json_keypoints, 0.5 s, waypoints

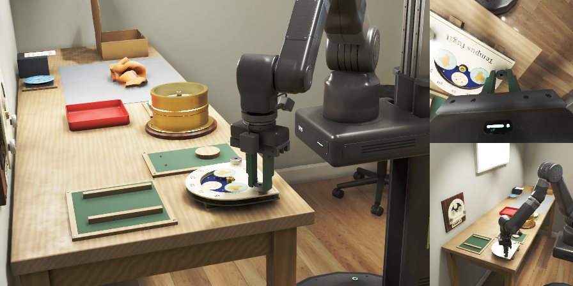R 430 343 50, 0 0 -100, -60 80 0, 25. Base. Camera 803 1441 564, -23 -91 -35, -96 26 -4
{"arm": {"points": [430.2, 343.2, 169.6, 443.6, 325.2, 49.6, 417.0, 361.0, 49.5]}, "base": [0.0, 0.0, 0.000]}

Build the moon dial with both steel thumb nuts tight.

{"arm": {"points": [430.5, 343.5, 171.6, 436.8, 335.5, 51.6, 424.9, 351.5, 51.6]}, "base": [0.6, 0.1, 0.000]}
